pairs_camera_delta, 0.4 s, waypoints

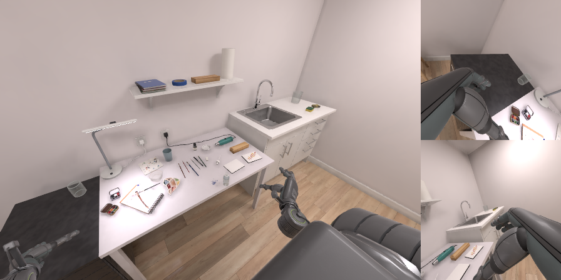R 310 191 728, -25 -7 96, 81 -56 17, 114, tips 18 -13 147, 25 124 148, 5 125 149, -15 125 145, -33 123 122. L -584 386 557, 1 -1 100, 92 -38 -1, 114, tips 18 13 147, 25 -124 148, 5 -124 149, -15 -125 145, -33 -123 122. Head -32 34. Camera 866, 0 -83 -56

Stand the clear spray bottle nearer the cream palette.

R: position x=+0 y=+0 z=+0 rotation rx=+0.1 ry=+0.0 rz=+0.0 grip=-23 index index_x=-6 index_y=+0 index_z=+0 middle middle_x=+1 middle_y=-61 middle_z=-30 ring ring_x=+1 ring_y=-56 ring_z=-17 little little_x=+4 little_y=-39 little_z=+4 | L: position x=+0 y=+0 z=+0 rotation rx=+0.1 ry=+0.0 rz=+0.0
